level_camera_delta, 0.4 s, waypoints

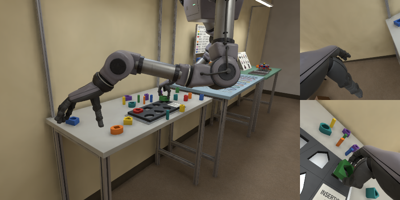R 112 425 1417, 3 100 6, -78 -1 63, 42, tips 14 15 124, 23 72 126, 5 72 125, -12 43 55, -28 40 51. L -207 266 601, -12 99 -4, 99 11 -11, 96, tips 15 12 123, 26 -105 124, 5 -106 125, -16 -106 122, -40 -102 103. Base. Camera 1340, 1 31 95, 100 -2 0

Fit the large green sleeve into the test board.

R499504500511501491486t505536490i499483496m500482494r500499501l500500500 L500500500500499500500 B500500500
